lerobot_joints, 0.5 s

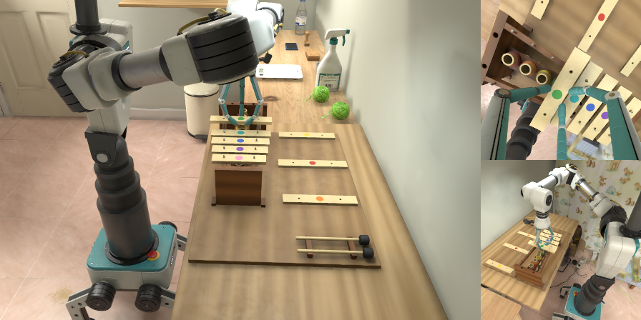R joints 121 29 -102 113 -71 82 -9, 409 -5 163, 0 1 -100, -1 -100 -1, 35, tips 0 -28 199, 17 13 198, -18 13 198. Torso joints 253. Base. Camera 433 -977 699, -2 82 -57, 100 3 0
{"j1.pos": 120.6, "j2.pos": 28.7, "j3.pos": -101.7, "j4.pos": 113.0, "j5.pos": -71.2, "j6.pos": 82.1, "j7.pos": -8.7, "grip.pos": 20, "thumb_x.pos": 0.0, "thumb_y.pos": -27.7, "thumb_z.pos": 199.2, "index_x.pos": 17.2, "index_y.pos": 13.0, "index_z.pos": 197.9, "middle_x.pos": -17.6, "middle_y.pos": 12.9, "middle_z.pos": 197.8, "t1.pos": 252.6, "forward.pos": 0.0, "left.pos": 0.0, "turn_left.pos": 0.0}

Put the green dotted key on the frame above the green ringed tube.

{"j1.pos": 119.2, "j2.pos": 30.2, "j3.pos": -101.9, "j4.pos": 114.5, "j5.pos": -73.3, "j6.pos": 79.8, "j7.pos": -8.7, "grip.pos": 11, "thumb_x.pos": 0.0, "thumb_y.pos": -18.1, "thumb_z.pos": 196.8, "index_x.pos": 14.2, "index_y.pos": 7.0, "index_z.pos": 196.9, "middle_x.pos": -14.6, "middle_y.pos": 6.9, "middle_z.pos": 196.8, "t1.pos": 252.6, "forward.pos": 0.0, "left.pos": 0.1, "turn_left.pos": 0.0}
